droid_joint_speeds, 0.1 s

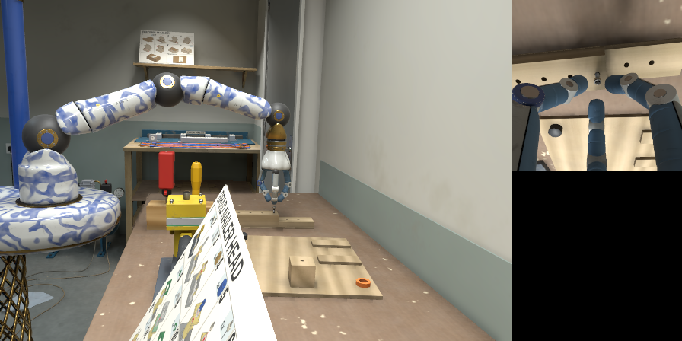R joints -20 62 -33 51 30 73 34, 680 74 89, 0 0 -100, 77 -64 0, 21, tips 0 -19 146, 16 9 146, -16 9 146. Torso joints 573. Base. Camera 436 -1140 400, 15 97 -18, 99 -14 3

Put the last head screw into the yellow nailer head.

[0.00, 0.05, 0.02, 0.03, 0.01, -0.07, -0.01, 0.85, 0.000, 0.000, 0.000, 0.000, 0.000, 0.000, 0.000, 0.000, 0.000, -0.001, 0.000, 0.000, 0.00]
